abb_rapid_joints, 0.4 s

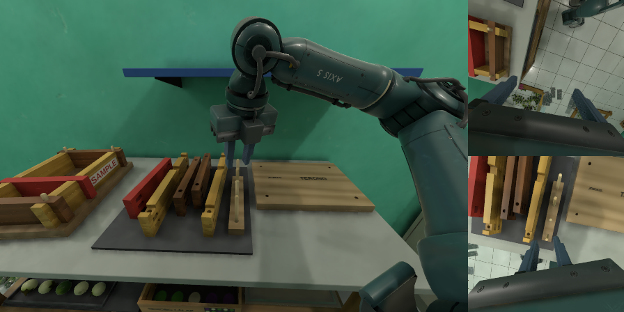R joints 119 45 -83 114 -74 102 72, 398 -165 1063, 26 -1 -97, -1 -100 1, 29. L joints 156 56 -129 76 -61 116 -95, 400 422 1156, 0 -1 -100, -94 34 0, 110. Torso joints 283. Base. Camera 113 -36 1239, 81 -34 -47, -39 -92 0
T_ROB_R: MoveAbsJ [119.4,45.0,-83.4,114.0,-73.6,101.6,71.7], vmax, fine, tool0;
T_ROB_R: g_MoveTo 29.2;
T_ROB_L: MoveAbsJ [155.8,55.6,-129.2,76.5,-61.3,115.6,-94.5], vmax, fine, tool0;
T_ROB_L: g_MoveTo 110.0;
Set_torso [283.2];
Set_base [0.0,0.0,0.0];

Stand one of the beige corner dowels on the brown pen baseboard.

T_ROB_R: MoveAbsJ [119.4,45.0,-83.3,114.1,-73.6,101.6,71.8], vmax, fine, tool0;
T_ROB_L: MoveAbsJ [155.9,55.7,-129.2,76.5,-61.3,115.7,-94.5], vmax, fine, tool0;
Set_base [4.0,-14.5,0.9];
